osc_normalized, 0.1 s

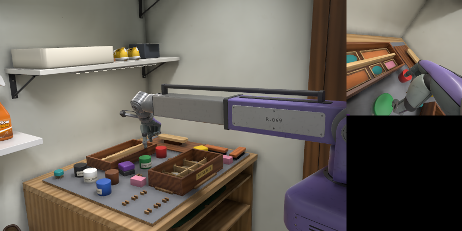R 891 19 113, 1 0 -100, 58 -81 0, 40, tips 15 7 122, 16 88 122, 6 36 87, -9 31 78, -18 32 70. Base. Camera -205 810 535, 74 -63 -22, -66 -75 -3

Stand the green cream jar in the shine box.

[-0.024, 0.044, 0.000, -0.006, 0.003, -0.081, 0.14, 0.000, 0.000, 0.000, 0.000, 0.000, 0.000, 0.000, 0.000, 0.000, 0.000, 0.000, 0.000, 0.000, 0.000, 0.000, 0.000, 0.000, 0.000]
